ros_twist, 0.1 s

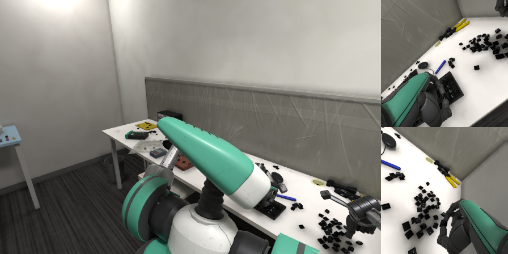R 550 -346 87, 1 0 -100, 97 -25 1, 4, tips 18 33 107, 19 59 108, 7 45 64, -11 42 58, -22 42 52. L 546 -54 81, -1 0 -100, -97 24 1, 4, tips 18 -33 106, 19 -59 108, 7 -44 64, -10 -42 58, -22 -41 52. Base. Camera -240 -209 702, 76 56 -33, 59 -80 -1

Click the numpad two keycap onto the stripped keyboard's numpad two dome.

right_twist: {linear: {x: 0.000, y: 0.000, z: 0.000}, angular: {x: 0.00, y: 0.00, z: 0.00}}
right_gripper: {position: 0.000}
right_thumb: {thumb_x: 0.000, thumb_y: 0.000, thumb_z: 0.000}
right_index: {index_x: 0.000, index_y: 0.000, index_z: 0.000}
right_middle: {middle_x: 0.000, middle_y: 0.000, middle_z: 0.000}
right_ring: {ring_x: 0.000, ring_y: 0.000, ring_z: 0.000}
right_little: {little_x: 0.000, little_y: 0.000, little_z: 0.000}
left_twist: {linear: {x: 0.106, y: 0.028, z: -0.089}, angular: {x: 0.00, y: 0.00, z: 0.07}}
left_gripper: {position: 0.000}
left_thumb: {thumb_x: 0.000, thumb_y: 0.000, thumb_z: 0.000}
left_index: {index_x: 0.000, index_y: 0.000, index_z: 0.000}
left_middle: {middle_x: 0.000, middle_y: 0.000, middle_z: 0.000}
left_ring: {ring_x: 0.000, ring_y: 0.000, ring_z: 0.000}
left_little: {little_x: 0.000, little_y: 0.000, little_z: 0.000}
cmd_vel: {linear: {x: 0.000, y: 0.000}, angular: {z: 0.00}}
